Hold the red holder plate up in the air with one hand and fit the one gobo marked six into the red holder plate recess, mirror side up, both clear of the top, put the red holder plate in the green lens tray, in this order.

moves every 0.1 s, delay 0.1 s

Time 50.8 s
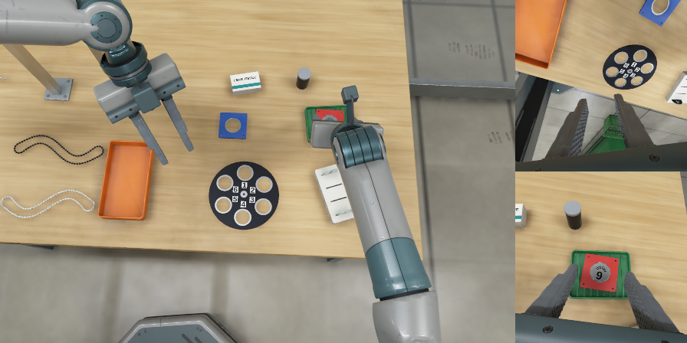C573 R544703345504582557600500494072e549642222 L464673314525588458586500551041e373584312

R499470493
hold
hold
hold
hold
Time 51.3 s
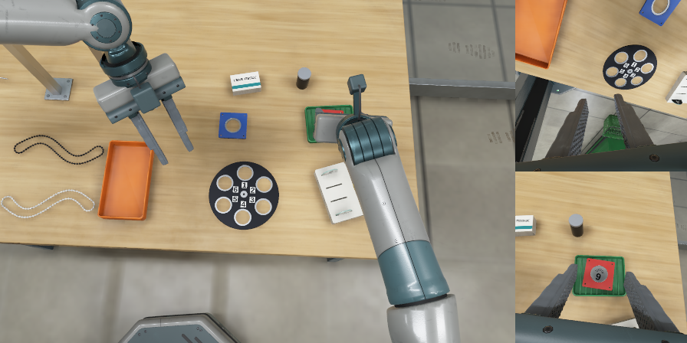C573 R544694344503582557600500494072e553636220 L464673314525588458586500551041e373584312

hold
hold
hold
hold
hold
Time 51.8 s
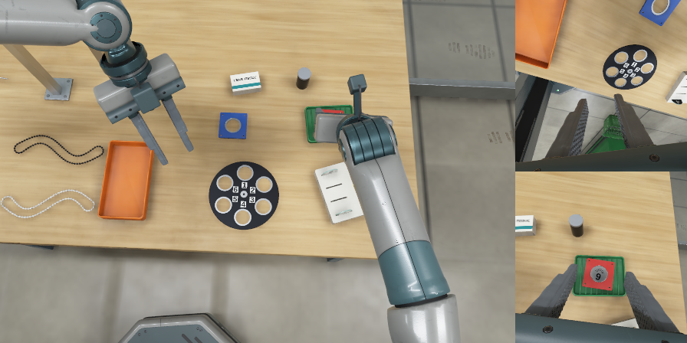C573 R544694344503582557600500494072e553636220 L464673314525588458586500551041e373584312

hold
hold
hold
hold
hold
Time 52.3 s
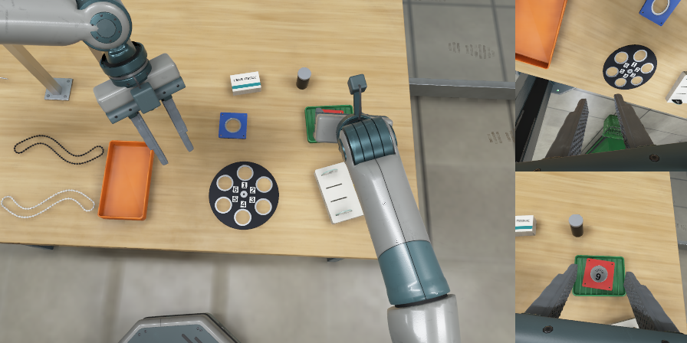C573 R544694344503582557600500494072e553636220 L464673314525588458586500551041e373584312

done
